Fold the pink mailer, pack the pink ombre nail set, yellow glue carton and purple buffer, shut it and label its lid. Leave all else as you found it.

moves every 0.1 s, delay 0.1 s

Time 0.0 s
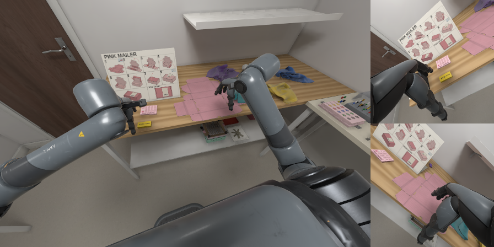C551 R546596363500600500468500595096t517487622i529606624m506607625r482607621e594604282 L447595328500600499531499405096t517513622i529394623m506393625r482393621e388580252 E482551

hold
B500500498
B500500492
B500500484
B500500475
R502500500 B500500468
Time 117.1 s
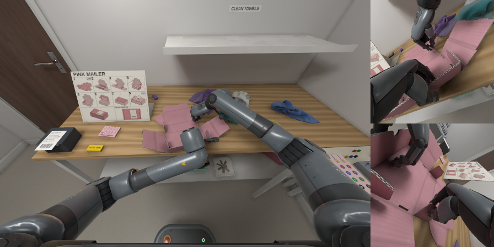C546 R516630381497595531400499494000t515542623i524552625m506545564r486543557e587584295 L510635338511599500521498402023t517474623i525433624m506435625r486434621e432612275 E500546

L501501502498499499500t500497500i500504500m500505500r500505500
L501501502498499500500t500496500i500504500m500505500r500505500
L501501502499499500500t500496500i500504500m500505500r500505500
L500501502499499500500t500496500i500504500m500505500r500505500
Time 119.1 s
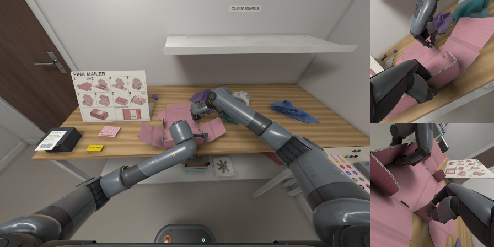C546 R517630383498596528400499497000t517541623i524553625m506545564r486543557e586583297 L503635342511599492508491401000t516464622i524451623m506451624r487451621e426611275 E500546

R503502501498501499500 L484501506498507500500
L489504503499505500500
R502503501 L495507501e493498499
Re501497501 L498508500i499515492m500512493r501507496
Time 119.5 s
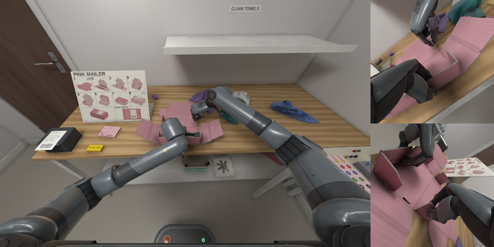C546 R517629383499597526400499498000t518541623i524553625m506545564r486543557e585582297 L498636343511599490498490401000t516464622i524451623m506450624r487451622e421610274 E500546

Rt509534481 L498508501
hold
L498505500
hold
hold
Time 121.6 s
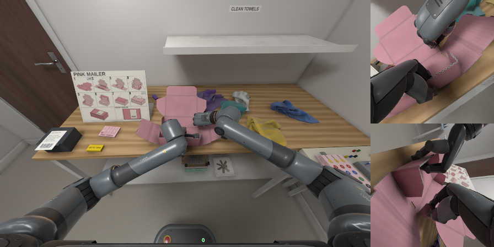C546 R519628371496577564400493502000t517541623i524553625m506545564r486543557e603592277 L498637343511599490497490401000t516465623i524452622m506451623r487451621e420609274 E500546

R501519484510501501500
R501521487508501501500
R501520490504500500500
R500515495
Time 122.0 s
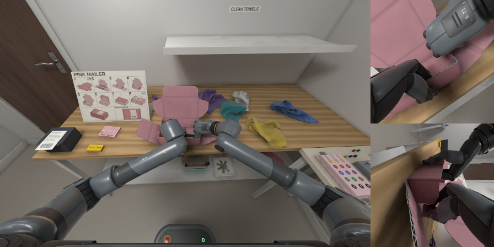C546 R519632366495566575400490502000t518541623i524553625m506545564r486543557e604600267 L498637344511599490498490400000t516465622i524451622m506451623r487451621e420609275 E500546

hold
Rt508534482
R500508500
R500508500499500499500
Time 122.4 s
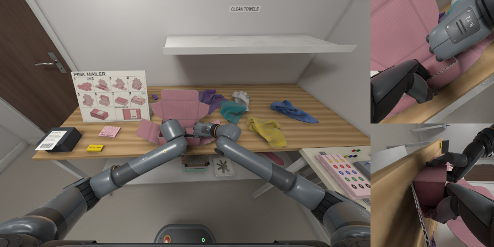C546 R519634365495565576400490502000t518541623i524552625m506545564r486543557e604602264 L498637344511599490498490400000t516465622i524451622m506451623r487451621e420609274 E500546

R500508501502500497500
R500508501505500495500
R501508501508500493500
R500509501510500493500
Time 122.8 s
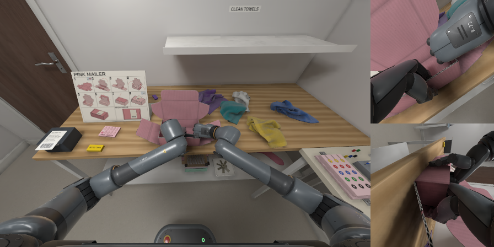C546 R519634365498560580400494502000t518540623i524552625m506545564r486543557e603604262 L498637344511599490498490400000t516465622i524451622m506451623r487451621e420609274 E500546

R500509501509500494500
R501509501507500495500
hold
R502511501502500498500t504537479i497465476
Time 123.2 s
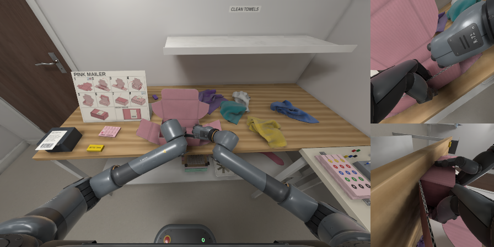C546 R519633365501550587400500501000t518540624i524552625m506545564r486543557e600609258 L498637344511599490497490400000t516465622i524451622m506451624r487451621e420609275 E500546

hold
hold
R502510501502500498500 L499505501t505474489i499509495m500508496r500505497
L499503501t502491498i500503499m500503499r500502499
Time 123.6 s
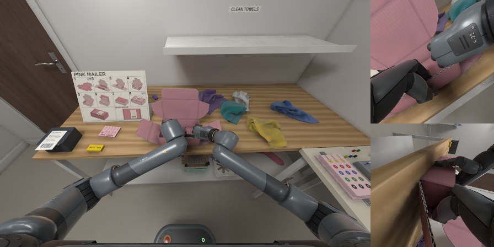C546 R519633365501550586400500501000t517540623i524552625m506545564r486543557e600608258 L498637344511599490498490400000t516465622i524451622m506451624r487451621e420609274 E500546

L499500501t500501500i500499500m500500499r500499500
L499498500t500501500m500499500
L500496500t500502499i500499499m500498499r500498500
L500493501i500499499m500498499r500498499
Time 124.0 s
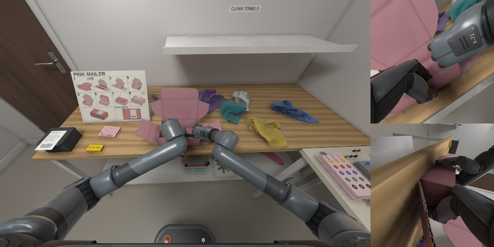C546 R519633364501551586400500501000t516540623i524552625m506545564r486543557e600608258 L498636343510599490498490401002t516467623i524449623m506449624r487449621e420609274 E500546

L500489501t500505500i501493501m500493500r499492501
L500484500t500510501i501484502m500485501r499487500
L500475500t500515501i502480502m500482501r499484500
L500468500t500517501i502480501m500481501r499484499
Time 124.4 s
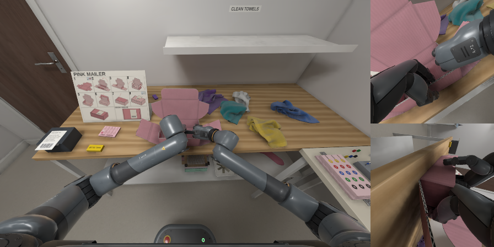C546 R519633365501551586400500501000t516540623i524552625m506545564r486543557e600608258 L498630342510599490498490401019t516474623i525438624m506438624r486439621e420609275 E500546

L499465500501502501500t500518500i502481500m500480500r498482500
L497466500502505502500t500517500i502482500m500481500r498480500
L493476502504510503500t500511500r499485500
L490488503506515504500t500504500r499491500e482489501
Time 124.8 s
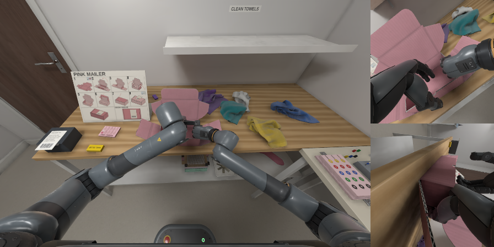C546 R519633365501551586400500501000t516540623i524552625m506545564r486543557e600608258 L497615342508599492493493400065t516495624i527414625m506414625r484416621e421605280 E500546

L489494504507517505500e478489498
L489494504508517505500
L489494504508517505500r500499500
L489494504507517505500
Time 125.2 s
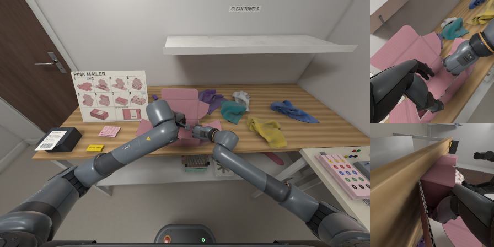C546 R519633365501551586400500501000t516540623i524552625m506545564r486543557e600608258 L492612344500600502469502405070t516496623i527410625m506410625r484410621e413601279 E500546

L489494505507516505500
L489494505508516505500
L489494504508516504500
L488495504507517504500
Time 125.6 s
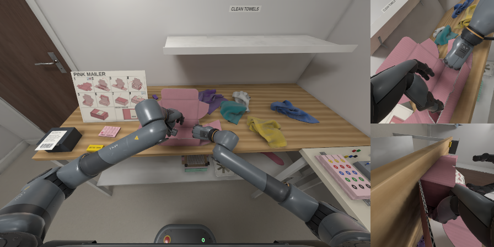C546 R519633365501551586400500501000t516540623i524552625m506545564r486543557e600608258 L487609345494599515446509416070t516496623i527410625m506410625r484410621e405597277 E500546

L488495504507517505500
L489494504507516505500
L489494504507516505500
L488494504508517505500
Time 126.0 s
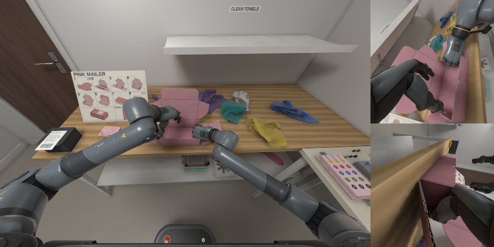C546 R519633365501551586400500501000t516540623i524552625m506545564r486543557e600608258 L482606347493596527426513434070t516496623i527410625m506410625r484410621e397592273 E500546

L488495504508517505500
L488495504507517505500
L488494504507516505500
L487494504507516505500
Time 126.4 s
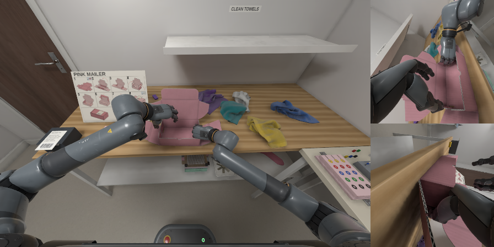C546 R519633365501551586400500501000t516540623i524552625m506545564r486543557e600608258 L477603348494592540411513456070t516496623i527410625m506410625r484410621e390586269 E500546

L486495504507517505500
L483495504507517505500
L476496504508517505500
L469498504507516504500
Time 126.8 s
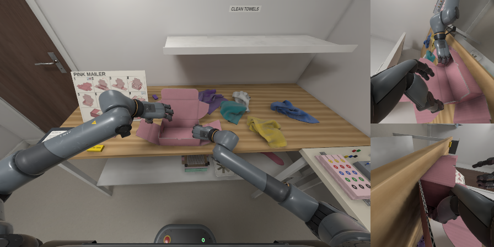C546 R519633365501551586400500501000t516540623i524552625m506545564r486543557e600608258 L470601349499586551402510481070t516496623i527410625m506410625r484410621e384577265 E500546

L459501505505512503500
L451506506504508503500
L449514510502505502500
L451520515501503501500
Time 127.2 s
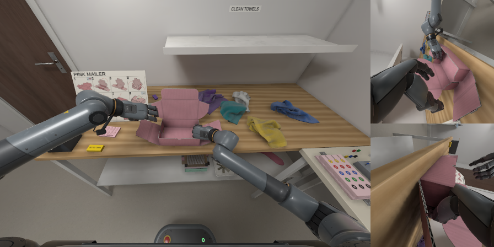C546 R519633365501551586400500501000t516540623i524552625m506545564r486543557e600608258 L452602351504582557400506498070t516496623i527410625m506410625r484410621e377567254 E500546

L453524519500502501500
L456525521
R502510501 L457526522
L459526522
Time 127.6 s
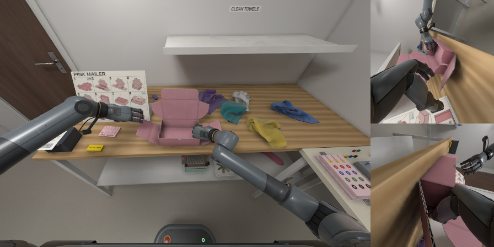C546 R519633365501551586400500501000t516540623i524552625m506545564r486543557e600608258 L432611359505582557400506501070t516496623i527410625m506410625r484410621e377569251 E500546

L463524520e506512510
L470519516e505508509
L483511510e503504505
hold
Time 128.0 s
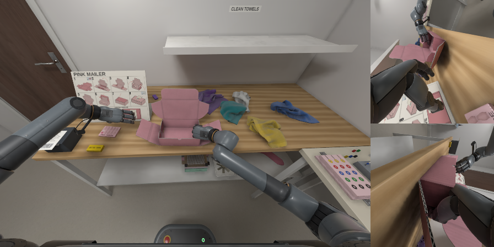C546 R519633364501551586400500501000t516540623i524552625m506545564r486543557e600608258 L417620366505582557400506501070t516496623i527410625m506410625r484410621e379575255 E500546

R502510501 L499501501
hold
hold
Lt500502500i500497500m500499500r500501500
L501501502t500507500i501492500m500494500r501516497
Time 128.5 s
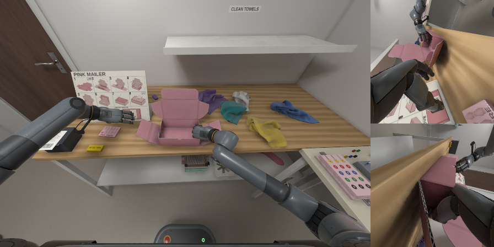C546 R519634365501551586400500501000t516540623i524552625m506545564r486543557e600608258 L417621366505582557400505501070t516496623i527410625m506410625r484410621e379575255 E500546

Lt501512500i501487500m500489501r503540480
Lt501514498i501487499m500486500r503547456
Lm500489499r502530452
Lm500493499r500511470
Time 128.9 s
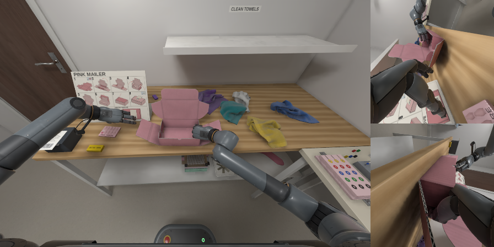C546 R519633365501551586400500501000t516540623i524552625m506545564r486543557e600608258 L417621366505582557400505501096t517511623i529395624m506397625r487456590e379575255 E500546

hold
Lr500500495
hold
hold
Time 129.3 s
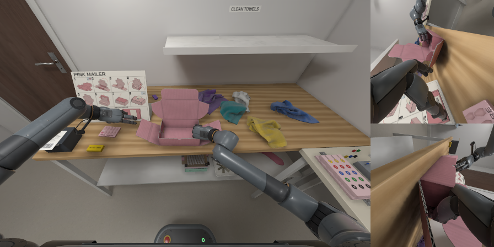C546 R519633365501551586400500501000t516540623i524552625m506545564r486543557e600608258 L417620366505582557400505501096t517513622i529394624m506393624r487460568e379575255 E500546

hold
Le503510499
Le509525498
Le513532499
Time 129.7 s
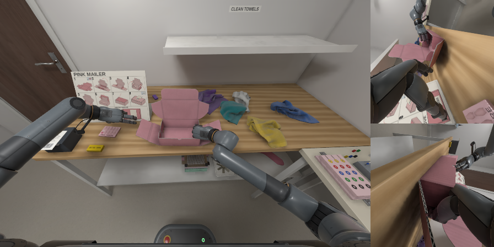C546 R519633365501551586400500501000t516540623i524552625m506545564r486543557e600608258 L417620366505582558400505501096t517513622i529394624m506393624r487460567e380577255 E500546

Le516533500
L500502501e519534501
L500502501e522533503
L500502501e524530505
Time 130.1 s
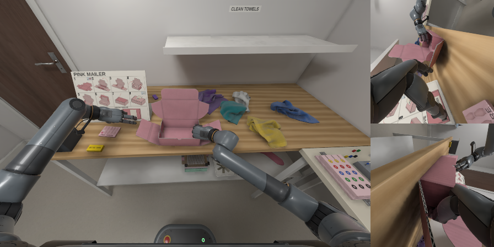C546 R519633365501551586400500501000t516540623i524552625m506545564r486543557e600608258 L417620366505581558400505501096t517513622i529394624m506393624r487460567e387591255 E500546

L500502501e526528507
L500502501e520519506
hold
hold
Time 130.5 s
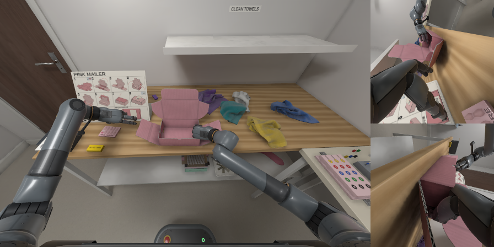C546 R519634365501551586400500501000t516540623i524552625m506545564r486543557e600608258 L417620366505581558400505501096t517513622i529394624m506393624r487460567e396602257 E500546

hold
hold
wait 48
L501509502499500495500t500489502i500504501m500504500
L502516503499500491500t500483502i499509501m500510500
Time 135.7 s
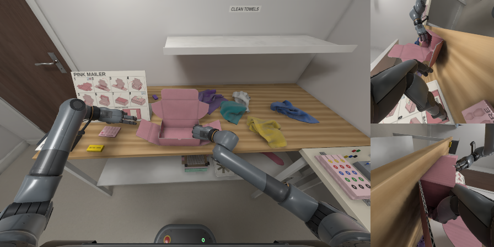C546 R519634365501551586400500501000t516540623i524552625m506545564r486543557e600608258 L417620366504581558400505501096t517513622i529394624m506393624r487460567e397603258 E500546

L502518504500501490500t500483501i499511500m500513500
L504516504500501490500t500487500i499510499m500512500
L511510502502500490500t500487500i499509499m500512500
L519502500504499490500i499512500m500512500
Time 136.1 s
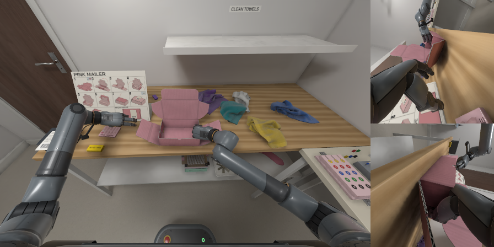C546 R519634365501551586400500501000t516540623i524552625m506545564r486543557e600608258 L418627367516580557402519502071t517494623i528407625m506406624r487460567e400605258 E500546

L521497499505498490500i499512500m500512500
L521493499505498490500t500492500i500502500m500501500
L520492499505498490500t501482497i500505500m500504499r500500498
L520491499505498490500t500501500i500501500m500501500r500500499
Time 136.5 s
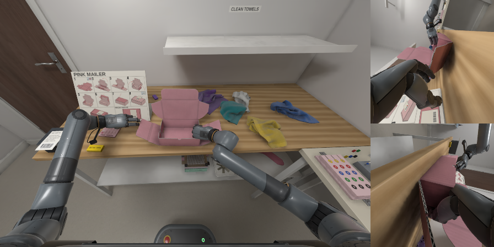C546 R519634365501551586400500501000t516540623i524552625m506545564r486543557e600608258 L427625367527573563406533501049t517484624i527419624m506418624r487460567e404610255 E500546

L521493499505498492500t500494499i499508500m500509499r500500499
L523493500505498493500t499510501i500500501m500503501r500500501
L525495500505498495500i500498501
R502510501 L526496500505498497500i500495500
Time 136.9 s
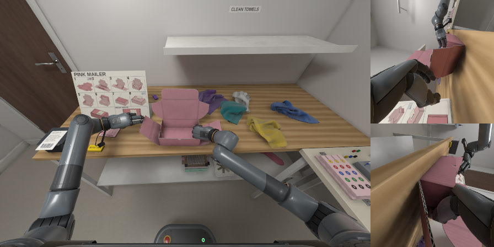C546 R519634365501550586400500501000t516540623i524552625m506545564r486543557e600608258 L436620366533563570411546501037t517478623i526426625m506423624r487460566e410615251 E500546

L527499499504497498500i500496499
L527499499504497498500i500497499
L525496500503499498500i500499500
L524497501501500498500m500499500
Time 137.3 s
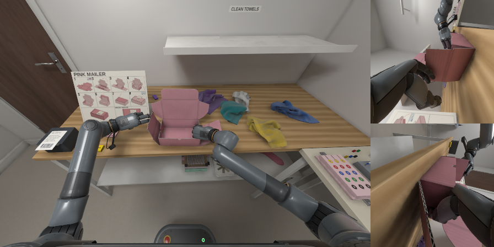C546 R519634365501551586400500501000t516540623i524552625m506545564r486543557e600608258 L447618366533556576414550501046t517485623i526421624m506423625r487460566e416619247 E500546

L524499501500500498500i500501500
L524501501
L523504501500500499500
L521508501i500499500
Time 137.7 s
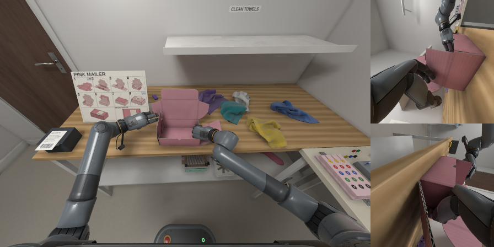C546 R519634365501551586400500501000t516540623i524552625m506545564r486543557e600608258 L457617366535554576415552501047t517485623i526422624m506422625r487460566e419621246 E500546

L520511501
L520513501i500497501
L519513502499500502500
L516512502499500504500i500496501
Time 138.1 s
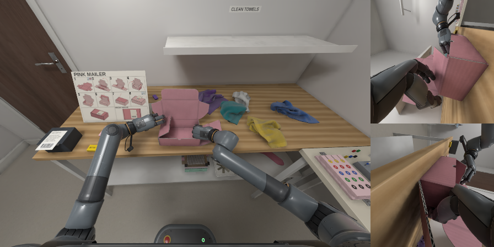C546 R519634365501550586400500501000t516540623i524552625m506545564r486543557e600608258 L466620365535554577415553501046t517485623i526424624m506422625r487460566e423622246 E500546

L512510502500500507500i500497500
L508508502500500511500
L505507502500500514500
L503506502500500515500
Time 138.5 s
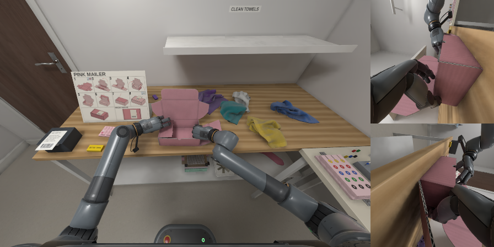C546 R519634365501551586400500501000t516540623i524552625m506545564r486543557e600608258 L471624366530557576410545501048t517485623i527420625m506422625r487460566e424622246 E500546

L503506502500500514500
L502506502500500511500i500501500
L502504501500500506500
hold
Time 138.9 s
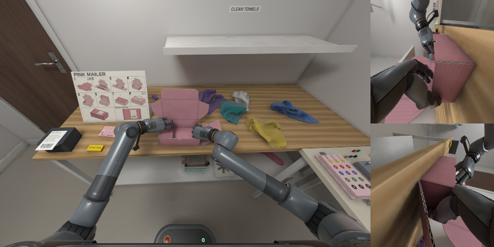C546 R519634365501551586400500501000t516540623i524552625m506545564r486543557e600608258 L472626366518562577404526501048t517485623i527420625m506422625r487460566e422621249 E500546

L499502501i500501500
Li500502500
L500502502500500502500t500497500i500501500m500503500e503501501
L501505502500500508500t500495500i500501500m500505500e502500504
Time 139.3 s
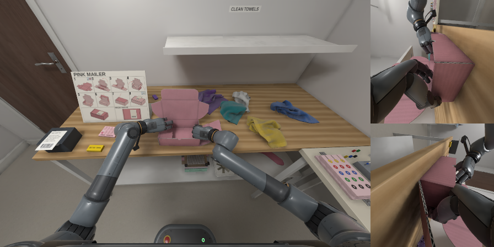C546 R519634365501551586400500501000t516540623i524552625m506545564r486543557e600608258 L472626366517562577403525501048t517485623i527420625m506422625r487460566e421621248 E500546

R502510501 L502508501500500515500m500505500e499499507
L501510501500500519500t500501500m500505500e498498508
L501512501500500519500t501500500m500501500e499497509
L500512502500500519500t501489498i500506499m500505498r500500499e500497509
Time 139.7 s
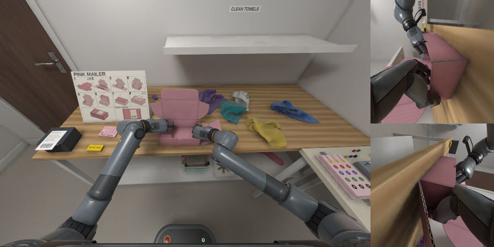C546 R519633365501551586400500501000t516540623i524552625m506545564r486543557e600608258 L472628366505564577400506501042t516482623i526421625m506427625r487460566e422621251 E500546

L499511502500500519500t501493500i500503500m500501499r500500498
L498509502500500518500t500494500i500504500m500502500
L499508501500500516500t501495500i500504500m500502500r500500498
L499507501500500514500t501494499i500505500m500504500
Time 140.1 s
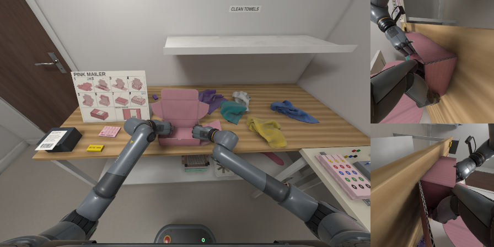C546 R519634365502551586400500501000t517540623i524552625m506545564r486543557e600608258 L471632366488562577402479502034t517477623i526424625m506430624r487460565e421620255 E500546

L500507502499500512500t501492498i500505499m500505499
L500505502499500507500t501491498i500505499m500505499r500500499
L500504501500500503500t501490498i500505499m500504499r500499498
Li500506499m500503499
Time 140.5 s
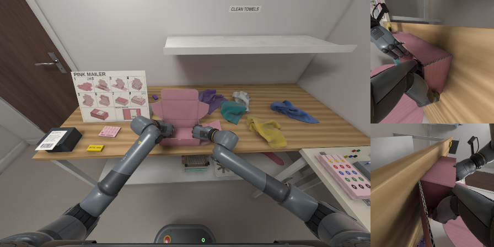C546 R519634365502551586400500501000t517540623i524552625m506545564r486543557e600608258 L470633366478560577407463502027t517474623i526427624m506435623r487460564e421618258 E500546

Lt500489497i500507499r500499498
Lt500488497i499508499m500502499
Lt500487497
Lt500486497i499509499m500502500
Lt501485496
L499504502499499499500t501484496i499510498m500503499
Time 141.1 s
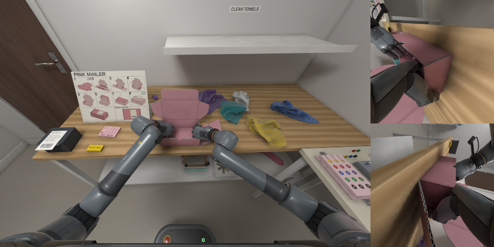C546 R519634365501551586400500501000t517540623i524552625m506545564r486543557e600608258 L470633366478559578407463502025t517474623i526427624m506438622r487458561e421618257 E500546

L497502502499499494500
L495500502499500488500t501483495i499511498m500504498
L494499501500500484500t502480495i499512498m500507498r500500499
L494498501500500482500t502481494i499512497m500508497e499504486
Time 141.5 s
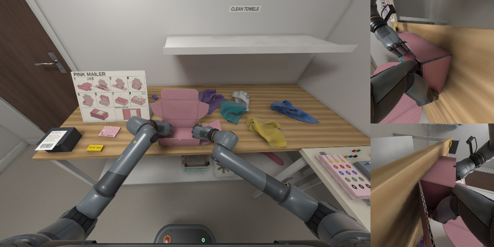C546 R518634364501551586400500501000t516540623i524552625m506545564r486543557e600608258 L469633366485562577403475502021t516470622i526429624m506438623r487458561e420619256 E500546

L495498502500500481500t503482494i499513497m500511496
L496498502500500481500t503482494i499513497m500513495
L496499502500500481500t503482494m500513495r500500499
L497499502500500483500t503481493i499510497m500513494
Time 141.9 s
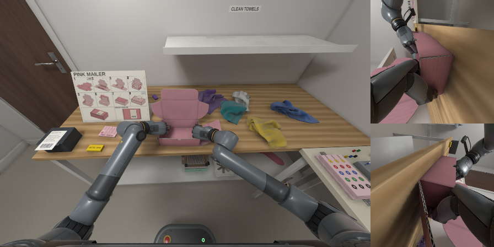C546 R518633364501551586400500501000t516540623i524552625m506545564r486543557e600608258 L468632365503564577400502502013t516466622i525435624m506439623r487458560e419620250 E500546

L498499502500499489500t504480493i499510498m500515494
L500499502t504480493m500516493
L501500502500500499500t505479492m500517492
Lt505477491i500507498m500518491
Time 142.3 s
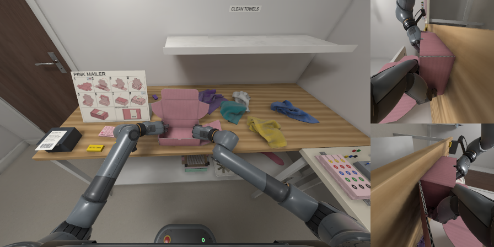C546 R519633364501551586400500501000t516540623i524552625m506545564r486543557e600608258 L467632366511563577401515501006t515463621i525441623m506441623r487458559e419620248 E500546

Lt505476490i500505498m500518491r500499499
L501501501t505475489i500506498m500516492
L500506501500500499500t505477490i500505498m500516492r500499498
L498511500500500498500t505482493i500503499m500514493
L498514500t505485495i500501500m500512494
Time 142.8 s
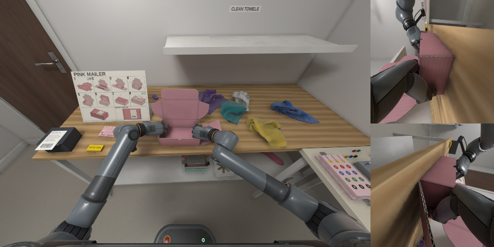C546 R519633365501551586400500501000t516540623i524552625m506545564r486543557e600608258 L467633366512563577401516502004t515462621i524443622m506441624r487457558e419620248 E500546

L499517501t505488497i500500501m500512495r500500499
R502510501 L499520501t506490498i500500501m500511495
L499522501t505490497i500503499m500509497
L499524501i500502499m500508497
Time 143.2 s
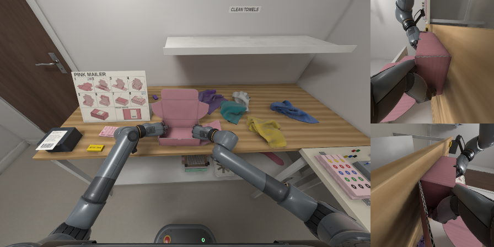C546 R519634365502551586400501502000t516540623i524552625m506545564r486543557e599609259 L467634366513561578402518502005t514462622i525441624m506440624r486457557e419621247 E500546

L499525501t504490497
L498525501t505491497
hold
hold
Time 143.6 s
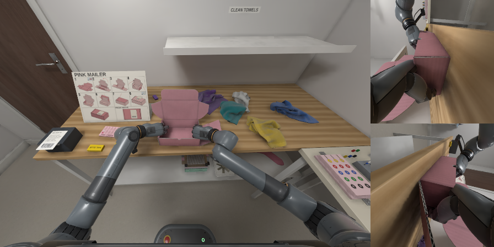C546 R519634365502551586400501502000t517540623i524552625m506545564r486543557e599609259 L467635367512563577402518501005t513463622i525442623m506440624r486457556e419621248 E500546

R501506501t502520492i498480490 L498523501
R500501500t501500500i500499500 Lt505492498m500507498
R500493500t500499500i500501500 L498521501
R500483499t499499500i500501500 L498520501i500501500
